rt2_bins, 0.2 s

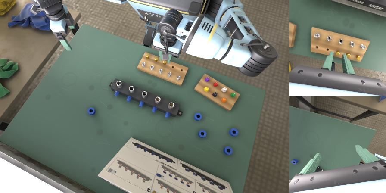R 420 -334 992, 0 0 -100, -93 -37 0, 110. L 357 88 931, 1 1 -100, -9 -100 -1, 28. Base. Camera 819 156 1628, -34 -13 -93, -32 95 -1

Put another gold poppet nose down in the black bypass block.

0 128 128 128 128 128 128 0 121 127 114 128 128 128 191 128 128 128
